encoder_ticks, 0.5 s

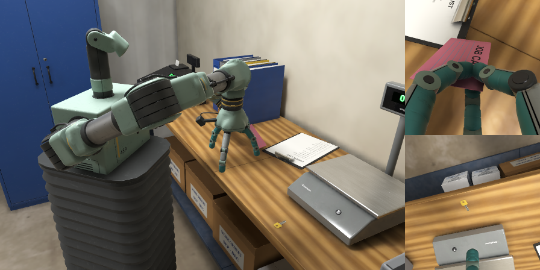R joints 121 12 -100 92 -93 104 133, 453 1 273, 0 0 -100, 0 100 0, 142, tips 0 -82 147, 71 41 147, -71 41 147. L joints 101 27 111 110 59 140 94, 379 554 105, 76 -21 -62, 7 -91 40, 0, tips 0 7 146, 6 -2 147, -9 -5 146. Torso joints 406. Camera 667 -812 737, -31 85 -43, 94 34 -1
3425,2186,907,3091,993,3237,3562,142,0,-82,147,71,41,147,-71,41,147,3199,2355,3309,3304,2724,3644,3112,0,0,7,146,6,-2,147,-9,-5,146,406

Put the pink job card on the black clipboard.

3424,2186,907,3092,993,3236,3563,142,0,-82,147,71,41,147,-71,41,147,3056,2343,3251,2886,2936,3622,3445,0,0,0,142,-6,3,139,1,0,140,407
